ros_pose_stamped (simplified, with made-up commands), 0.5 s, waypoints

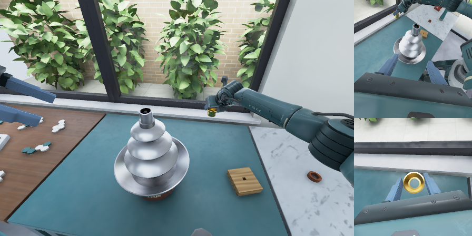R 742 -73 147, 66 19 -73, 29 -96 1, 54. L 318 312 374, 36 -69 -63, -89 -46 0, 76. Base. Head 8 36. Camera 116 12 525, 80 12 -59, 14 -99 0
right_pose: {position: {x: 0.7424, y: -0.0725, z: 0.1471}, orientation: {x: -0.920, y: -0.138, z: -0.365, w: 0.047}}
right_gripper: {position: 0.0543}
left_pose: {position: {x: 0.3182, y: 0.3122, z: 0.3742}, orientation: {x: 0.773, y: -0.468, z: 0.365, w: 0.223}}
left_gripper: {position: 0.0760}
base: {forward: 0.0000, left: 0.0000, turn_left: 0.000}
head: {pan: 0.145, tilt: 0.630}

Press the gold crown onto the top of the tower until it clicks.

right_pose: {position: {x: 0.6139, y: -0.0093, z: 0.2718}, orientation: {x: -0.872, y: -0.326, z: -0.344, w: 0.124}}
right_gripper: {position: 0.0444}
left_pose: {position: {x: 0.3180, y: 0.3122, z: 0.3743}, orientation: {x: 0.774, y: -0.468, z: 0.365, w: 0.223}}
base: {forward: -0.0002, left: -0.0001, turn_left: 0.000}
head: {pan: 0.144, tilt: 0.628}
